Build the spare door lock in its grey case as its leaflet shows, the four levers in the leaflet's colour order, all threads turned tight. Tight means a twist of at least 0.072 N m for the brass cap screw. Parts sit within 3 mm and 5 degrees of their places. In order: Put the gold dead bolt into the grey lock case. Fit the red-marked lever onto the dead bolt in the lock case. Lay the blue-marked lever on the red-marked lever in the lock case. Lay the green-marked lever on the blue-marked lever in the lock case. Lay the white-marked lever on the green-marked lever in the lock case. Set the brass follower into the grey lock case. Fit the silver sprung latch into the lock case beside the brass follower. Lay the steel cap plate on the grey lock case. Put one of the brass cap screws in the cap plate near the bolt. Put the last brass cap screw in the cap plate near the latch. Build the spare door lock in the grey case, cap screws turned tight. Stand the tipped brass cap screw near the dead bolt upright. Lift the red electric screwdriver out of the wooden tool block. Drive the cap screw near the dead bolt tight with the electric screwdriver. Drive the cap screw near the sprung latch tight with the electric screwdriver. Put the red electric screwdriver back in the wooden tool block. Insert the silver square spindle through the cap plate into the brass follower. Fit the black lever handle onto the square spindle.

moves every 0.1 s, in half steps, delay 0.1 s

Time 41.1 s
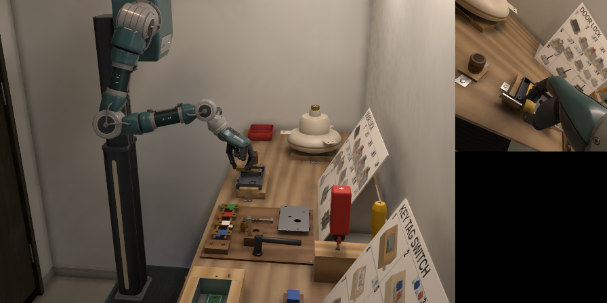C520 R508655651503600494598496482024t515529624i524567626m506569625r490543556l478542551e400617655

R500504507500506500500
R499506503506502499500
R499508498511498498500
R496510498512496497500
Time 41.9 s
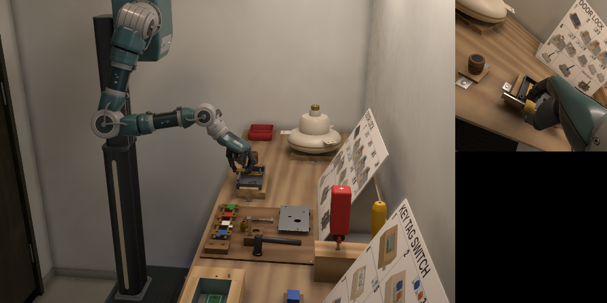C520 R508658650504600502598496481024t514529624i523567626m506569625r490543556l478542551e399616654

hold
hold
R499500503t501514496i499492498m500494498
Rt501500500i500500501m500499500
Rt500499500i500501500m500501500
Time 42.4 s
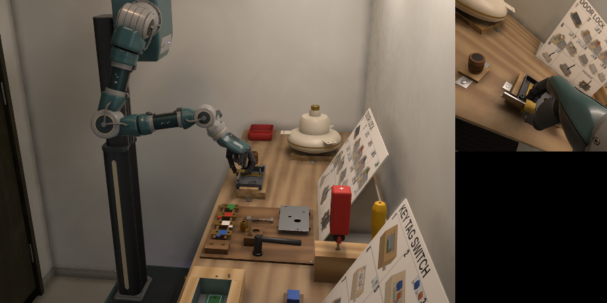C520 R508659651504600502598496481025t515529624i523567626m506569625r490543556l478542551e399616654

Rt500499500i500502500m500502500
Rt500499500m500502500
Rt500498500i500503500m500503500
Rt500497500m500504500
Rm500504500
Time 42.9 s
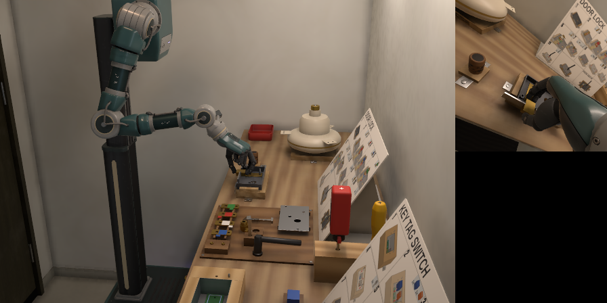C520 R508659651504600502598496481031t515525625i523571626m506571625r490543556l478542551e399616654

Rm500504500
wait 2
Rm501501500
R499484503
R499456503
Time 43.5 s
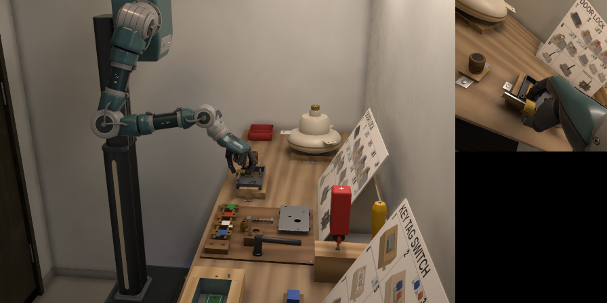C520 R508659651504600502598496481035t515523625i523572626m506575625r490543556l478542551e399616654

R499448503
R498468501t500499500i500499500m500498501r500500503l500500503
Rm500496501r500499504l501498505
Ri500499499m500496500r500497507l501497505
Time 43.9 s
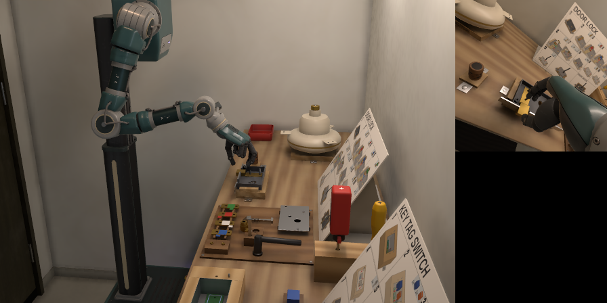C520 R508651651504600502598496481035t515523625i523572626m507575625r490543556l478542551e400616653

R501500502r500498504l501498505
Rr500500503l500500501
Rt500496501i499506502m499496498r500500502l500500501
Rt500486502i497517503m499483487r500500502
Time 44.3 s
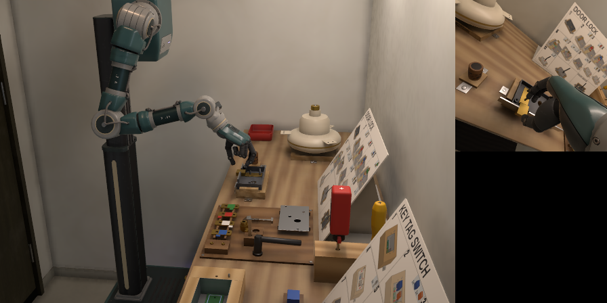C520 R508651651504600502598496481033t515523624i523571625m507571625r490541563l479539557e400616653

Rt500474500i495524501m499474469r500499502
Rt501472499i493527497m500477460l501500501
Rt500478497i494519496m501489467r500500502l500500502
Rm501498480r500500501
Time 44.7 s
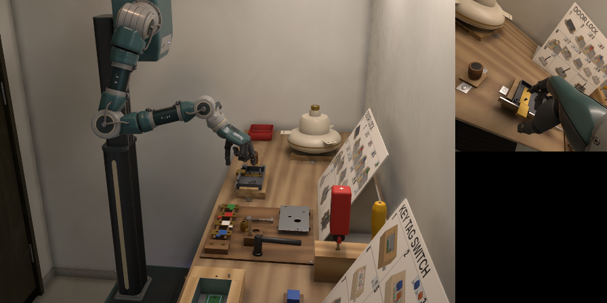C520 R508651651504600502598496481055t515500625i519595627m505546596r490541565l478539558e400616653

Rm500500491l500500501
Rm500500495
hold
R498496501500502500500t500502501i500492502
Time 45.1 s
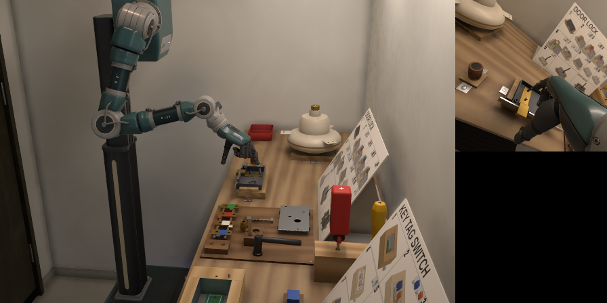C520 R508651651504600502598496481071t515488623i515606624m506543575r490541566l478539559e400616653

R498484492501508497500t500507501i500487502
R495470480499516494500t500511501i500484498
R492470466498526492500t500513501i500488495
R489478458497534490500i500490488e483498519
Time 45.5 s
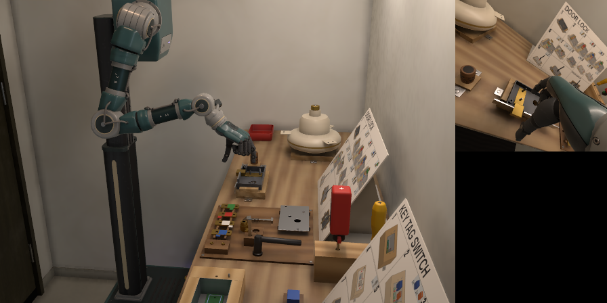C520 R508647648507600501596494474056t514495624i515590624m506543574r490541566l478539559e400617654

R488490451498538489500i501489484e482494506
R490496446498538489500t500501498i501490488e483494498
R489502441498538489500t501505493i502490493e486496496
R489506444498538489500t500509487i501491499e488496495
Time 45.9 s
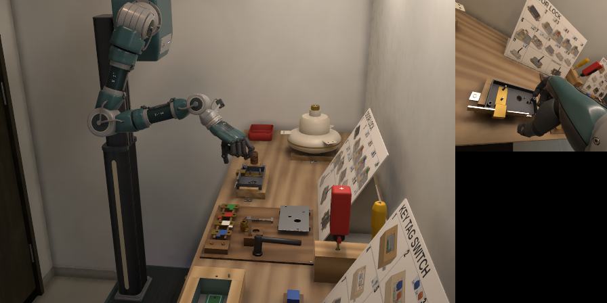C520 R506645637514599498585487450041t515504625i516576608m506543574r490541566l478539559e397616656

R489508444497538490500t501511483i501495500e493496500
R489508444497538490500t500510487i500497500e497498499
R490508443498538489500t501510493i500499500e503500501
R490508443499538491500t501510498e508506507
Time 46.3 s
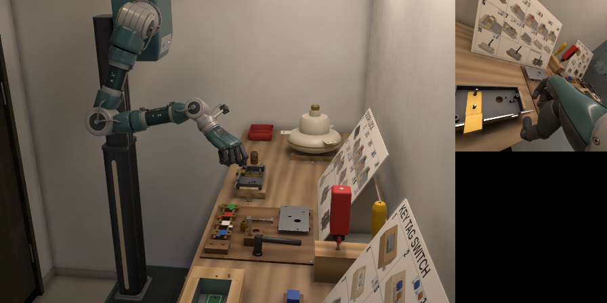C520 R504647625519598492568481429025t516517608i517570608m506543574r490541566l478539559e395615656

R490508443500538493500t501502499i501495498m500500499e512504497
R491510445503538494500t500498500i500499500m500501500e518506494
R490512443507538496500t500501500m500501500e527508498
R490512443508538498500t500504499i500498500m500500499e530508492
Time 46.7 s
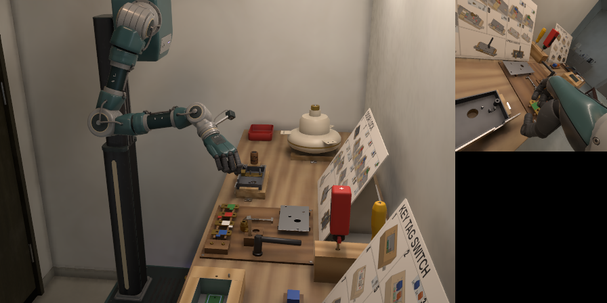C520 R502649612522597489545479413019t517521607i517567607m506544574r490541566l478539559e397616656

R490512443508538498500t501510497i502491496m500500497r500500497l501500498e530504480
R489512441508538498500t501501500i500501500m500499500r500499500l501500500e535506484
R489512441510538497500t500500501e542510497
R490512443510538497500m500500502r500500502e547512501
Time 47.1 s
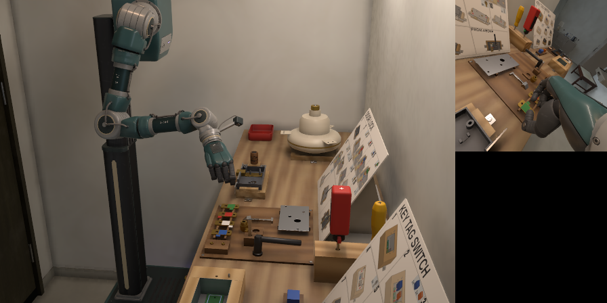C520 R500652600521597489520485403011t517527605i518564606m506543573r490540565l479539558e403617654

R492514442511538498500l500500501e549510497
R490518439512536500500e552506491
R489520437512532500500e548502484
R489522441510526501500e541500479
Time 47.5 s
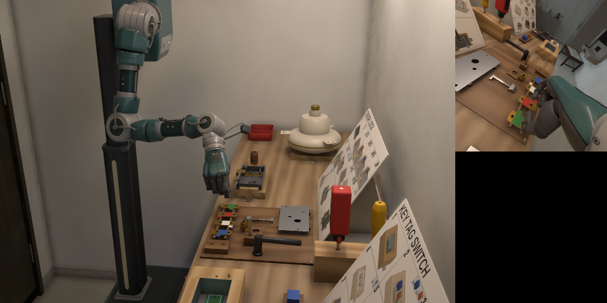C520 R498655588519598492495493400015t517526607i517568608m506544574r490540566l479539560e413619653

R492514463507516500500e525498483
hold
hold
hold
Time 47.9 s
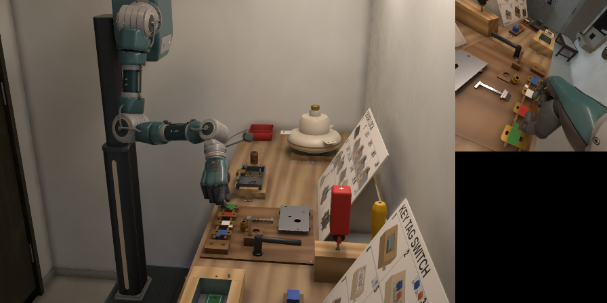C520 R497658581519598495485498401015t517526607i517568608m506544574r490540566l479539560e419619651

hold
R496520505498502501500
R492540507498504501500
R493548508
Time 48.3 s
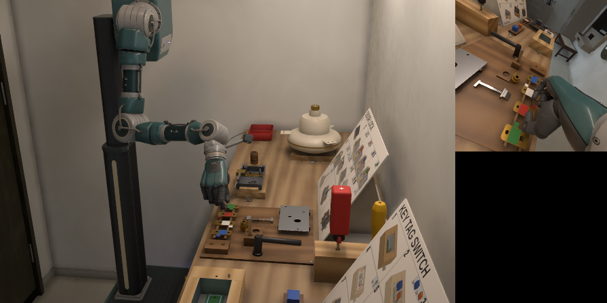C520 R497660582518598494484497401015t517526607i517568608m506544574r490540566l479539560e419619651

R497540506
R498524504
hold
hold
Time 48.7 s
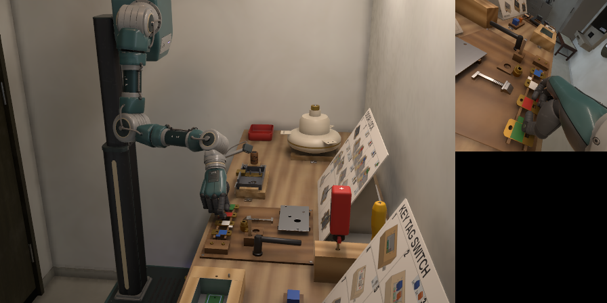C520 R496667582518598494483497401015t517526606i517568608m506544574r490540566l479539560e419620653

Rt500499500
hold
R498504501
R498506501
R500508500500500500500
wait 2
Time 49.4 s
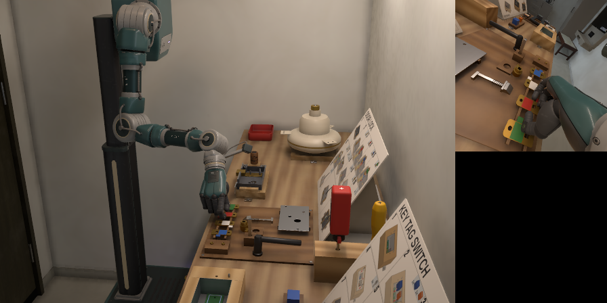C520 R496667582519598495483498401016t517525606i517568608m506544574r490540566l479539560e419620653

hold
R498508504499500503500
R498510504
hold
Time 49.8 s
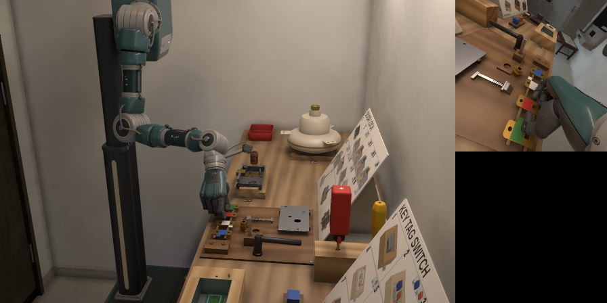C520 R496667582518598495483498401016t517525606i517568608m506544574r490540566l479539560e419620653

Rt500500501
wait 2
R499508503504500502500
R499508503507500500500
R499506503
hold
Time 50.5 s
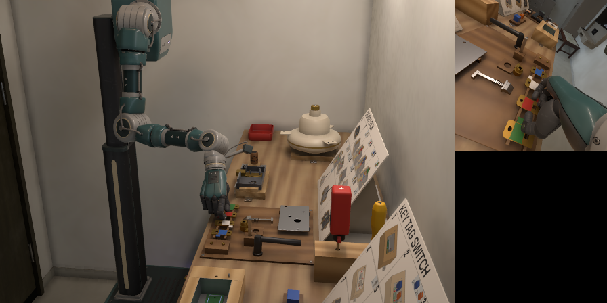C520 R497667582518598499484502401016t517525607i517568607m506544574r490540566l479539560e420620652

hold
Rt500505500i500496501
hold
Ri500495500
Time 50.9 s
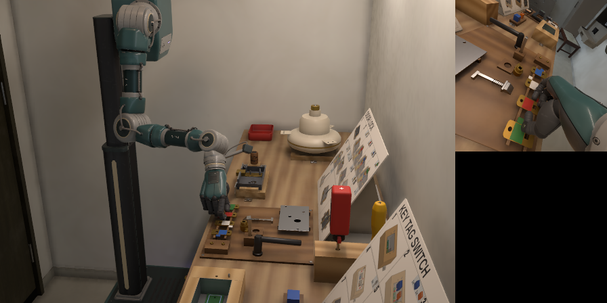C520 R497667582518598499484502401014t517527607i517567608m506544574r490540566l479539560e420620652

Rt500504499
Rt500501498i501497498r500500499
Rt500502498i501496498m500500498r500500497l500500498
Rm500500497
Rt500503499i500496499m500500497r500500497l500500497
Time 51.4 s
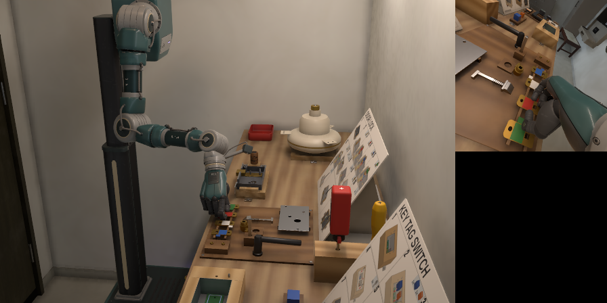C520 R497668582518598499484502401011t518528606i518564607m506544573r490540565l479539559e420620652

Rm500500497r500500497
Rm500500497r500501498l500501498
hold
R498500504
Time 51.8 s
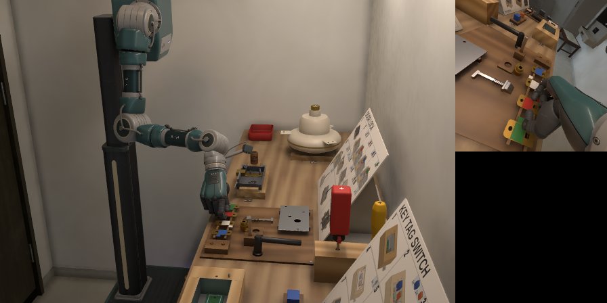C520 R497667582518598499484502401011t518529606i518565607m506544569r490541561l478540556e420620652

R501482513
R506460527
R517444553t500503499r500500499l501500499e495500499
R524446578i501495498m500500498r500501498l500500498e494498497
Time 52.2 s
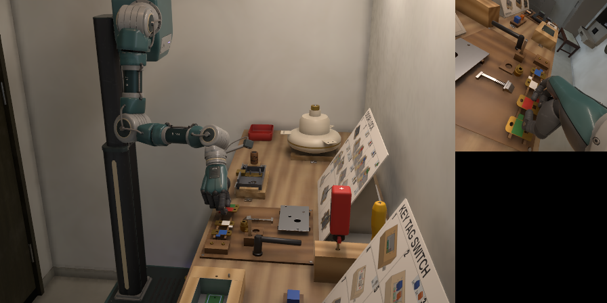C520 R498663585518598499483502401011t518529606i518565608m506544568r490541561l478540556e420620653

R530460596m500500497r500500497e495498499
R533474606l500501498e501500502
R534480607t500505498i501495498m500500497r500501497l500501498e506500494
R535482609500498500500t500506497i501494498m500501498e514502501
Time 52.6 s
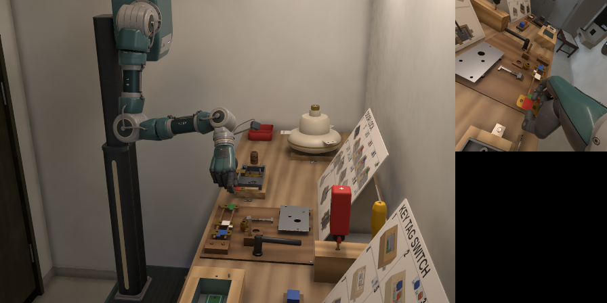C520 R504655604518598498484501401011t518528607i518564608m506544566r490541559l478541553e419620653

R535484609m500501498l500501498e522502501
R536490611t501507496i501493497r499501499e528504509
R535490609501498497500t501506497m500501499e535502505
R534494607t501507497e536504518
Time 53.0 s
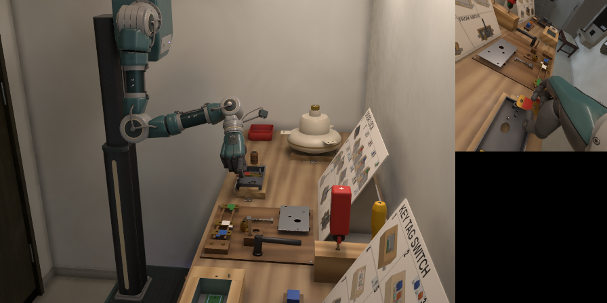C520 R511653626518598498484501401011t517529607i518564608m506545563r490543556l478542551e423620654

R532502599r500500499e535504533
R528512588t500506497i501494498e531504542
R519522565t500503498i500496499
R511526540500498500500i500497499r500500501
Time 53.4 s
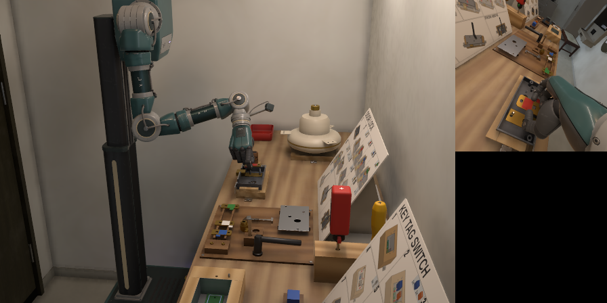C520 R518654645519598498485501401011t517528607i518564608m506545563r490543556l478542551e430621660

R504518519m500499501l501499501
R500508507m500499502
Rr500500501l501499501
hold
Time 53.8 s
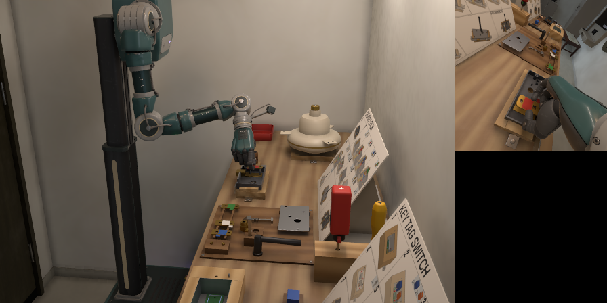C520 R519657648519598498486501401011t517529607i518564608m506544564r490543557l478541552e431621663

hold
R498498501504504502500
R497500502507506505500
R497502502
R497506502
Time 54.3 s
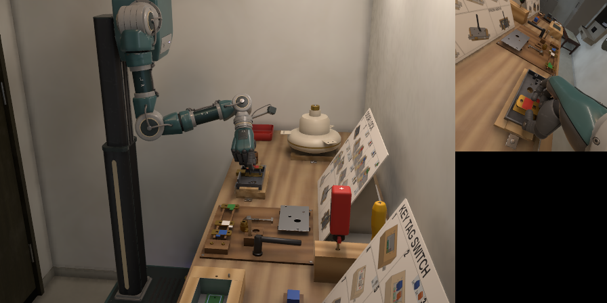C520 R519657648517599500484503401011t517529607i518564608m506544565r490543557l479541552e432621664

R498506501
R499506503
hold
hold
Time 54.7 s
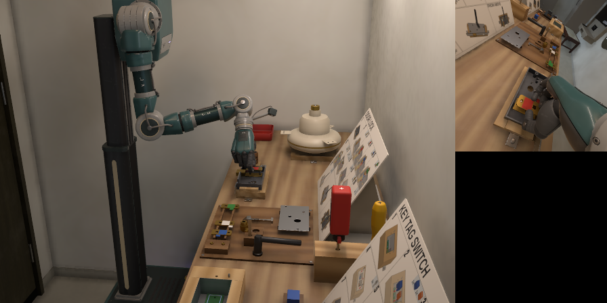C520 R518659648516599501483504402011t517529607i518564608m506544565r490543557l479541552e432621664

hold
R498502501509500499500
R497506499521500500500
R497508499522500499500
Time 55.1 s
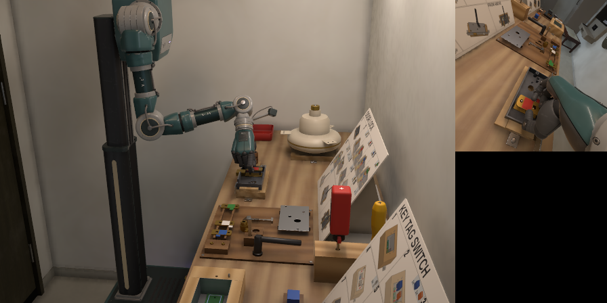C520 R519659648516599503483506402011t517529607i518564608m506544565r490543557l479541552e432622664

R498508501519500496500
R498508501514500496500e496500489
R497506502511500498500e498500480
R498502501
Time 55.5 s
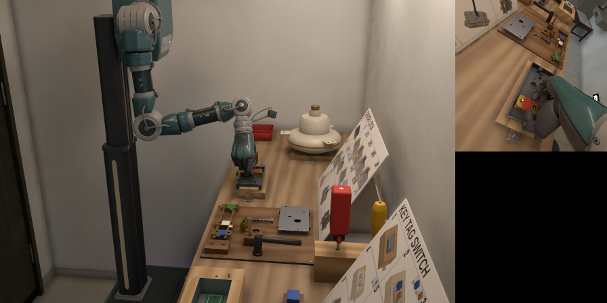C520 R519661649518597517483520403011t517529607i518564608m506544565r490543558l479541552e431622664

hold
hold
hold
R498500501t500501499i500498499
Rt501500500i500499500
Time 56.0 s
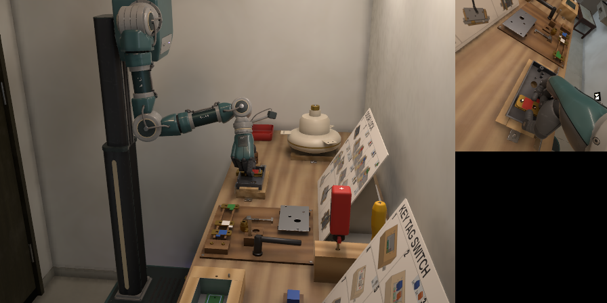C520 R518661649518597519483522404011t517529607i518564608m506544565r490543558l479541552e431622662

Rt500499500i500501500
Rt500498500i500502500
Rt499497500i500503500
Rt499495500i499506500m500500502r500500502l500499502
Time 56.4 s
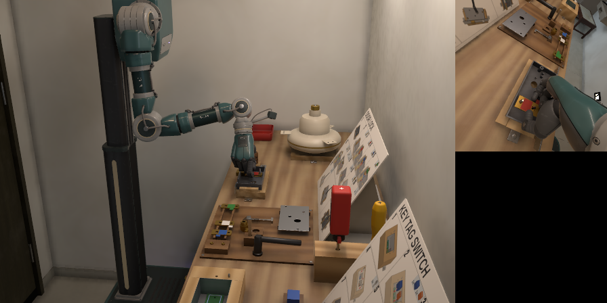C520 R518661649518597519483522404013t518527607i517566608m506544565r490543558l479541552e431622662

Rt499493501i499507500m500499505r500500503
Rt499495500m500500506r500498506l500499505
Rt500497499m500500506
Rm500500505r500499502
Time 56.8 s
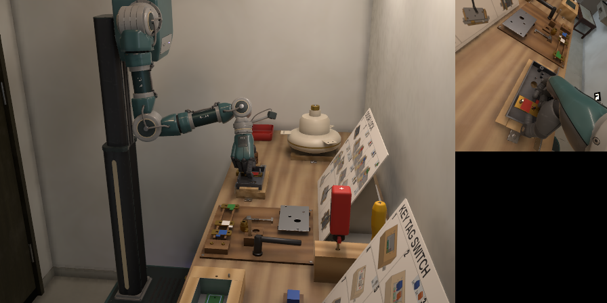C520 R518661649518597519483522404023t516520607i517573608m506544570r490541562l478540556e431622662

Rr500500502l500500502
Rr500500502
R497486499l500500502e502496483
R494464490496502498500e502494460
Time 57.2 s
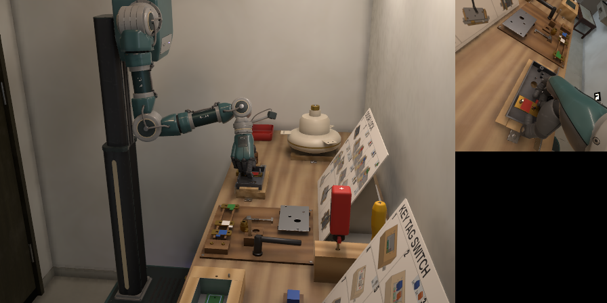C520 R518661649518597519483522404023t517520606i516573608m506544574r490541565l478539558e431622662

R488450468490502494500r500500501l501500501e493492451
R478456439482502492500e473494458
R472468415476504491500e459494466
R469480402474504492500
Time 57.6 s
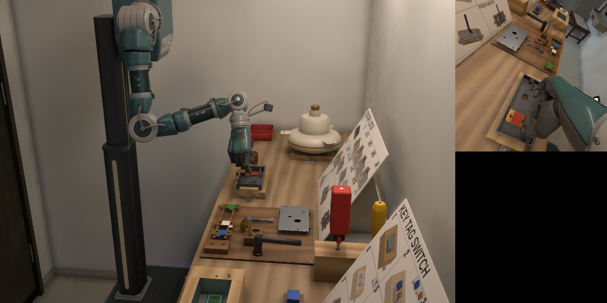C520 R516653639522597510483514403023t517520606i516573608m506544574r490541566l479539559e428620654

R469490398475502493500
R469494398476502495500
R469498398476502495500e458480451
R469498398476502495500e460478451
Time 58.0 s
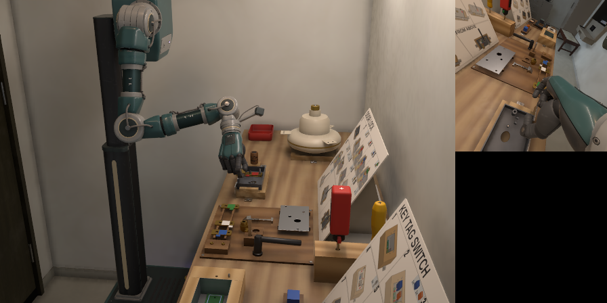C520 R510651618527596493481499402023t517520606i516573608m506544574r490541566l479539559e420618646

R468500396480502498500e463476452
R470502395489500502500e470474452
R471504394498498504500e477472448
R471506394502498508500e482470448
